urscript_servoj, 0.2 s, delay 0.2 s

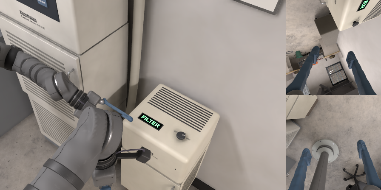R joints 91 33 -83 87 132 -121 87, 582 -168 1020, 0 0 -100, 15 -99 0, 124. L joints 32 34 -45 112 35 -62 14, 637 94 914, 79 -37 -49, 61 61 51, 75. Camera 609 -486 1710, 11 67 -73, 99 -10 6
servoj([1.5835, 0.5790, -1.4406, 1.5215, 2.2996, -2.1149, 1.5173]) # right
rq_move(0) # right
servoj([0.5552, 0.6001, -0.7940, 1.9603, 0.6143, -1.0897, 0.2410]) # left
rq_move(101) # left

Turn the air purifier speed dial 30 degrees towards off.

servoj([1.5827, 0.5800, -1.4395, 1.5224, 2.2988, -2.1137, 1.5165]) # right
servoj([0.7181, 0.4931, -0.9371, 1.7373, 0.4738, -1.0184, -0.0157]) # left
